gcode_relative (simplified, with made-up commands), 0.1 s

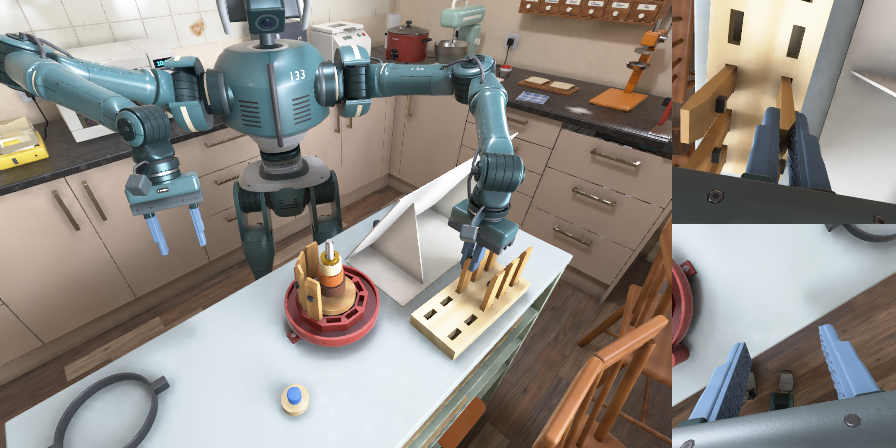R 484 -198 203, 30 6 -95, 18 -98 0, 55. L 555 349 115, 0 0 -100, -88 -47 0, 9. Base. Camera 996 3 617, -77 13 -63, 18 98 -2

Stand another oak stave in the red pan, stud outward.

T2 G91 G1 X-0.2 Y-0.1 Z5.0 A0.0 B0.0 C0.0 S0.0
